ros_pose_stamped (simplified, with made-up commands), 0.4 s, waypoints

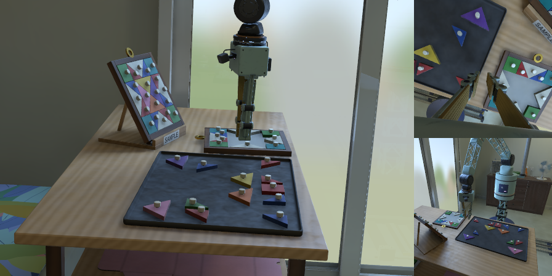R 835 -194 845, 1 -1 -100, 23 -97 1, 25. Camera 863 1669 1293, 4 -97 -25, -100 -5 4
pose: {position: {x: 0.8347, y: -0.1943, z: 0.8447}, orientation: {x: 0.993, y: 0.116, z: 0.005, w: 0.005}}
gripper: {position: 0.0247}

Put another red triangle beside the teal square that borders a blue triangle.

pose: {position: {x: 0.7931, y: -0.0514, z: 0.8449}, orientation: {x: 0.993, y: 0.116, z: 0.000, w: -0.002}}
